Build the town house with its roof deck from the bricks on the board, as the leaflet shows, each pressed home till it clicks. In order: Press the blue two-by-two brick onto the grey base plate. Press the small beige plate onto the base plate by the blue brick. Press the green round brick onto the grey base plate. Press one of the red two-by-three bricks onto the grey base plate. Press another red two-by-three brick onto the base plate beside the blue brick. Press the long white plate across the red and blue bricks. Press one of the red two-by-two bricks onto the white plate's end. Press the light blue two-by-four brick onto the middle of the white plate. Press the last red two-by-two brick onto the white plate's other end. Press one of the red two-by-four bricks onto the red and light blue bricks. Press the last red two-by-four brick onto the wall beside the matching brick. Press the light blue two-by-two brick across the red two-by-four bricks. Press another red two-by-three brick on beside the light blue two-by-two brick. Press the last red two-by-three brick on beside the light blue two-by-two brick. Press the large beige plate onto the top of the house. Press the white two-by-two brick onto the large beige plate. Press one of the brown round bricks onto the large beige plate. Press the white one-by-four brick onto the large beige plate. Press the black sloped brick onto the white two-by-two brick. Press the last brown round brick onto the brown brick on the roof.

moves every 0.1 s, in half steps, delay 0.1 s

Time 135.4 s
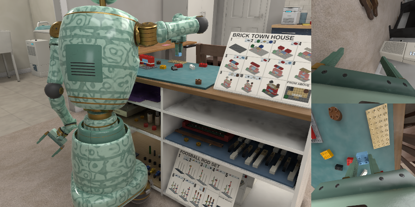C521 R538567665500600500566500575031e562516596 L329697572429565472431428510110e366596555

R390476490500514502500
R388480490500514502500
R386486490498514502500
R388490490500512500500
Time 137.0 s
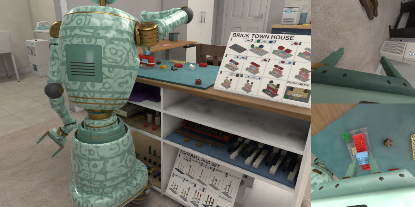C521 R486565659501600501578499562031e545505616 L329697572429565472431428510110e366596555

R498506496
R498502496
R498502500
R498502504
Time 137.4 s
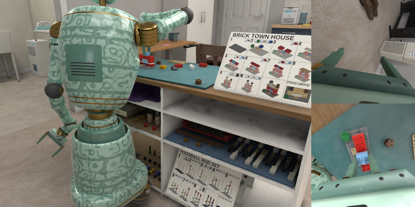C521 R486566659501600501578499562031e545506616 L329697572429565472431428510110e366596555

R502502504
R506504500
R504516500
R502528498
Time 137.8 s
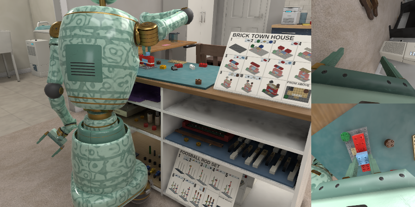C521 R486566659500600501578500562031e545506616 L329697571429565472431428510110e366596555

R500526500
hold
R502514500
R502504498
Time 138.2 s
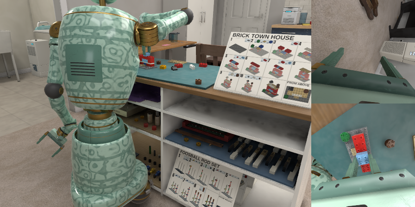C521 R486567659500600501578499562031e545507617 L329697571429565473431428510110e366596556

R502502498
hold
hold
R502502500500500500513
hold
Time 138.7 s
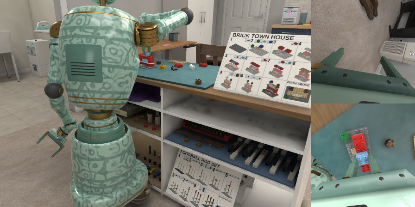C521 R486567659500600501578499562031e545507617 L329697572429565472431428510110e366596555

hold
hold
R500490498
R500478500
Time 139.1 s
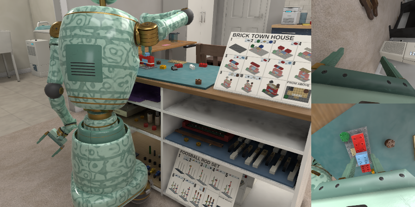C521 R486567659500600501578499562044e545507617 L329697572429565472431428510110e366596555

R510468498
R524462496
R550468494
R574482492500496500500
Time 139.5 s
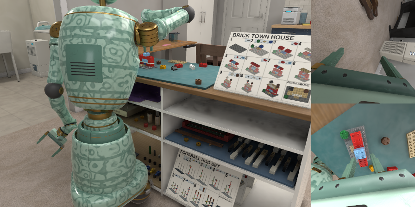C521 R490560658500600501578499563044e546504614 L329697572429565472431428510110e366596555

R594494490500494500500
R602498488500492500500
R608502486498490498500
R606506488498490498500
